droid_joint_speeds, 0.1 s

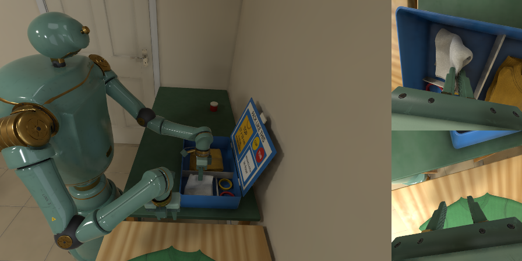R joints 25 25 -13 112 150 155 49, 439 -262 905, 9 9 -99, 100 -1 9, 45. L joints 52 -17 -11 44 157 105 -14, 563 -13 836, 0 -27 -96, 0 96 -27, 9. Torso joints 357. Base. Camera 512 -675 1597, 2 80 -59, 100 2 5

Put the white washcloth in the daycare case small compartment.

[0.00, 0.00, 0.00, 0.00, 0.00, 0.00, 0.00, 0.59, 0.03, -0.01, 0.01, -0.08, -0.01, -0.04, 0.02, 0.96, 0.000, 0.000, 0.000, 0.00]
